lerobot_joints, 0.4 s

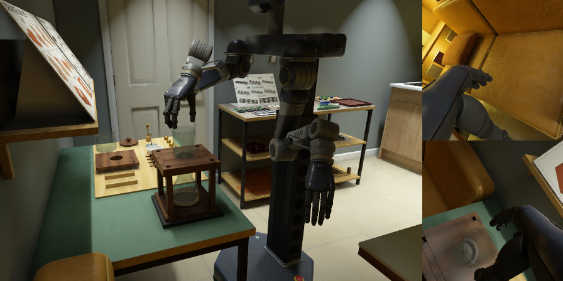R joints -17 78 -53 71 37 -92 41, 501 184 308, -1 1 -100, 88 48 0, 77, tips 15 1 125, 24 93 126, 6 93 125, -10 40 66, -21 39 60. L joints 84 -6 -8 123 17 -84 -27, 223 482 86, 0 0 -100, -70 -72 0, 96, tips 15 12 123, 21 -106 124, 4 -106 125, -13 -107 122, -28 -104 102. Torso joints 615. Base. Camera 810 1046 547, -41 -86 -32, -90 43 0
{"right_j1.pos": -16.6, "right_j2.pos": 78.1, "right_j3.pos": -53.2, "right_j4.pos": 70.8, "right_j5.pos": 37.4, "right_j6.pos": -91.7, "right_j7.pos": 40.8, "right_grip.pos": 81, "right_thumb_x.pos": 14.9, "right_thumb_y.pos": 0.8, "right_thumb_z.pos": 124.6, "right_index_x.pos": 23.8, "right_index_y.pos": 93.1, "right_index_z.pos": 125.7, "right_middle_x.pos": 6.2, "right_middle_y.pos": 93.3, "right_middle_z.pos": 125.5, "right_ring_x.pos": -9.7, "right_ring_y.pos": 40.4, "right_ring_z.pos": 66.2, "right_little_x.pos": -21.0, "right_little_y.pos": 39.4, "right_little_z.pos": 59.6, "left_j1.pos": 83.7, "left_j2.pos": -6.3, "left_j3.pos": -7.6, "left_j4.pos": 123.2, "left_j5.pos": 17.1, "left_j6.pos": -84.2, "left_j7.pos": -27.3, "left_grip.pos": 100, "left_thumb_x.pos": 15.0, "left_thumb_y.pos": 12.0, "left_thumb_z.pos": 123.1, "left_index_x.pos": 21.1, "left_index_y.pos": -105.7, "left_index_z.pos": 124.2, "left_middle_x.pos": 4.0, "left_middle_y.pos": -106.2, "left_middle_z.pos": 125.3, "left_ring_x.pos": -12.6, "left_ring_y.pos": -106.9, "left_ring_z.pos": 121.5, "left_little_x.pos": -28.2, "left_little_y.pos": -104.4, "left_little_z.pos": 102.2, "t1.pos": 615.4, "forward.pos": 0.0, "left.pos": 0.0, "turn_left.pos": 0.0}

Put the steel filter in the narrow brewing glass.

{"right_j1.pos": -4.3, "right_j2.pos": 74.0, "right_j3.pos": -51.8, "right_j4.pos": 85.3, "right_j5.pos": 40.9, "right_j6.pos": -96.4, "right_j7.pos": 37.5, "right_grip.pos": 43, "right_thumb_x.pos": 14.9, "right_thumb_y.pos": 19.3, "right_thumb_z.pos": 124.5, "right_index_x.pos": 23.8, "right_index_y.pos": 74.8, "right_index_z.pos": 125.6, "right_middle_x.pos": 6.1, "right_middle_y.pos": 73.3, "right_middle_z.pos": 125.5, "right_ring_x.pos": -9.8, "right_ring_y.pos": 39.8, "right_ring_z.pos": 65.5, "right_little_x.pos": -21.6, "right_little_y.pos": 39.4, "right_little_z.pos": 59.0, "left_j1.pos": 83.7, "left_j2.pos": -6.1, "left_j3.pos": -7.6, "left_j4.pos": 123.4, "left_j5.pos": 17.1, "left_j6.pos": -84.5, "left_j7.pos": -27.2, "left_grip.pos": 100, "left_thumb_x.pos": 15.0, "left_thumb_y.pos": 12.0, "left_thumb_z.pos": 123.1, "left_index_x.pos": 21.1, "left_index_y.pos": -105.7, "left_index_z.pos": 124.2, "left_middle_x.pos": 4.0, "left_middle_y.pos": -106.2, "left_middle_z.pos": 125.3, "left_ring_x.pos": -12.6, "left_ring_y.pos": -106.9, "left_ring_z.pos": 121.5, "left_little_x.pos": -28.2, "left_little_y.pos": -104.4, "left_little_z.pos": 102.2, "t1.pos": 614.1, "forward.pos": 0.1, "left.pos": 0.0, "turn_left.pos": 0.0}
